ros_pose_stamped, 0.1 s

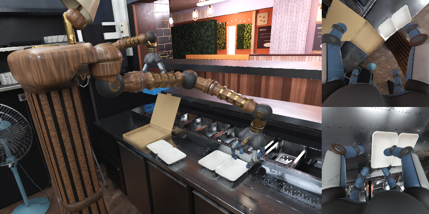R 595 -638 154, -2 26 -97, 67 72 18, 85, tips 0 -58 179, 47 0 179, 0 47 179, -47 0 179. L 585 63 527, 0 0 -100, 0 -100 0, 195, tips 0 110 179, 110 0 179, 0 -110 179, -110 0 179. Camera -311 -1097 791, 59 74 -32, 76 -64 -9
right_pose: {position: {x: 0.5949, y: -0.6377, z: 0.1538}, orientation: {x: -0.358, y: -0.925, z: -0.118, w: 0.054}}
right_gripper: {position: 0.0846}
right_thumb: {thumb_x: 0.0000, thumb_y: -0.0576, thumb_z: 0.1794}
right_index: {index_x: 0.0466, index_y: 0.0000, index_z: 0.1794}
right_middle: {middle_x: 0.0000, middle_y: 0.0466, middle_z: 0.1794}
right_ring: {ring_x: -0.0466, ring_y: 0.0000, ring_z: 0.1794}
left_pose: {position: {x: 0.5848, y: 0.0633, z: 0.5272}, orientation: {x: -1.000, y: 0.000, z: 0.001, w: 0.001}}
left_gripper: {position: 0.1954}
left_thumb: {thumb_x: 0.0000, thumb_y: 0.1097, thumb_z: 0.1788}
left_index: {index_x: 0.1098, index_y: 0.0000, index_z: 0.1788}
left_middle: {middle_x: 0.0000, middle_y: -0.1097, middle_z: 0.1789}
left_ring: {ring_x: -0.1098, ring_y: 0.0000, ring_z: 0.1788}

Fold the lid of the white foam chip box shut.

right_pose: {position: {x: 0.6125, y: -0.6360, z: 0.1314}, orientation: {x: -0.386, y: -0.912, z: -0.128, w: 0.054}}
right_gripper: {position: 0.0621}
right_thumb: {thumb_x: 0.0000, thumb_y: -0.0446, thumb_z: 0.1784}
right_index: {index_x: 0.0346, index_y: 0.0000, index_z: 0.1784}
right_middle: {middle_x: 0.0000, middle_y: 0.0346, middle_z: 0.1784}
right_ring: {ring_x: -0.0346, ring_y: 0.0000, ring_z: 0.1784}
left_pose: {position: {x: 0.5847, y: 0.0637, z: 0.5272}, orientation: {x: -1.000, y: 0.000, z: 0.001, w: 0.001}}
